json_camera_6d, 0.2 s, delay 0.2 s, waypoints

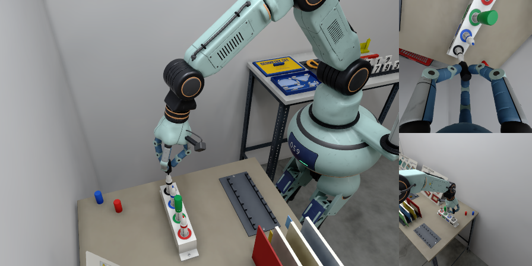R -87 81 843, -21 81 56, -93 3 -38, 15, tips 0 -17 146, 13 7 145, -13 7 146. Base. Camera 759, 0 -77 -63
{"arm": {"position": [-0.087, 0.081, 0.843], "rotation": [0.320, 0.592, -0.740, -0.925, 0.026, -0.379], "gripper": 0.015, "thumb": [0.000, -0.017, 0.146], "index": [0.013, 0.007, 0.145], "middle": [-0.013, 0.007, 0.146]}, "base": [0.000, 0.000, 0.000]}

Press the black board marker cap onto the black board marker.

{"arm": {"position": [-0.087, 0.090, 0.852], "rotation": [0.320, 0.590, -0.741, -0.928, 0.037, -0.371], "gripper": 0.000, "thumb": [0.000, -0.006, 0.140], "index": [-0.002, -0.001, 0.136], "middle": [0.001, 0.000, 0.137]}, "base": [-0.001, 0.000, 0.000]}
